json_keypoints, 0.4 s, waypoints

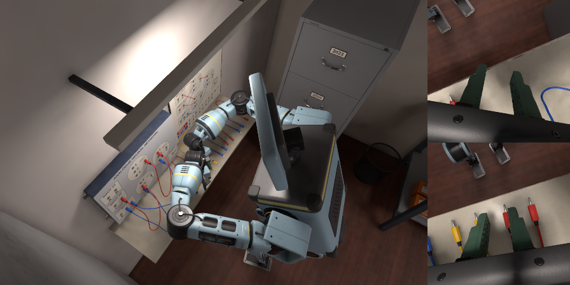R 446 -45 66, -42 12 -90, 27 96 0, 25. L 429 86 113, -20 21 -96, 72 70 1, 33. Base. Camera 184 550 1346, 19 -50 -84, -93 -37 1
{"right": {"points": [495.7, -60.0, 174.3, 439.5, -67.3, 66.2, 451.9, -23.5, 66.3]}, "left": {"points": [452.2, 60.2, 227.9, 447.4, 103.9, 113.1, 409.6, 67.2, 112.9]}, "base": [0.0, 0.0, 0.000]}

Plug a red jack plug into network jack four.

{"right": {"points": [511.4, -60.2, 157.5, 448.8, -61.4, 52.6, 463.9, -18.6, 53.0]}, "left": {"points": [460.0, 56.8, 218.1, 452.7, 103.1, 104.5, 414.8, 66.4, 104.2]}, "base": [0.1, 0.2, 0.000]}
